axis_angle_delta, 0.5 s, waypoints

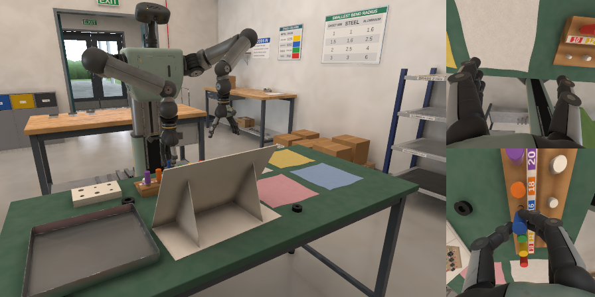R 514 -88 122, 0 -2 -100, -100 -1 0, 17, tips 0 -19 145, 23 5 146, 0 16 147, -23 78 145. L 427 230 195, 0 0 -100, 0 -100 0, 126, tips 0 76 145, 23 -74 147, 0 -74 147, -23 -74 147. Base. Camera 1600 -456 537, -82 48 -30, 50 86 0

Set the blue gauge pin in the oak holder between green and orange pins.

right position: 0.0 0.0 -0.4; rotation: 0.96 -0.28 0.08 0.9; gripper: 0.3; thumb: 0.0 0.9 -0.3; index: 0.0 -0.3 -0.1; middle: 0.0 -1.1 -0.4; ring: 0.0 0.0 0.0
left position: 0.0 -0.1 0.0; rotation: 0.51 -0.86 -0.01 0.1
base: 0.0 -0.1 0.0
